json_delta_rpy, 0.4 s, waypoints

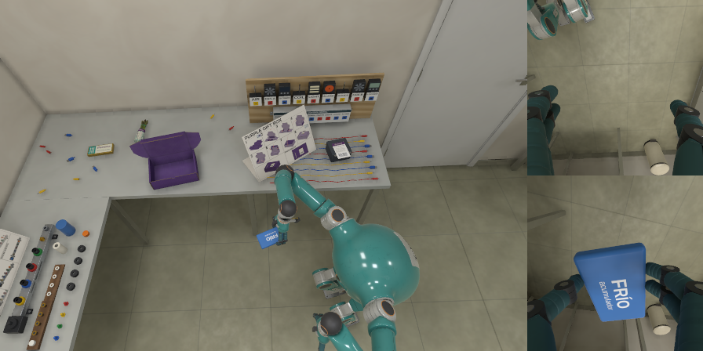R 394 -230 171, 21 0 -98, 0 100 0, 70, tips 0 -45 145, 12 41 147, -12 44 147. L 375 237 193, 9 0 -100, 34 94 3, 126, tips 0 75 145, 12 -74 146, -12 -74 146. Base. Camera 589 377 1646, -13 -54 -83, -96 29 -4

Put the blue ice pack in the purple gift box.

{"right": {"position": {"x": -0.2, "y": 0.1, "z": 0.4}, "rotation": {"roll": 0.0, "pitch": -0.1, "yaw": 0.0}, "grip": 0.44, "thumb": {"thumb_x": 0.0, "thumb_y": 14.3, "thumb_z": -1.5}, "index": {"index_x": 0.0, "index_y": -11.9, "index_z": -1.0}, "middle": {"middle_x": 0.0, "middle_y": -11.0, "middle_z": -1.0}}, "left": {"position": {"x": -0.2, "y": 0.0, "z": 0.0}, "thumb": {"thumb_x": 0.0, "thumb_y": 0.1, "thumb_z": -0.1}, "index": {"index_x": 0.0, "index_y": 0.1, "index_z": 0.1}, "middle": {"middle_x": 0.0, "middle_y": 0.0, "middle_z": 0.1}}, "base": {"forward": 80.4, "left": 0.6, "turn_left": -1.0}}
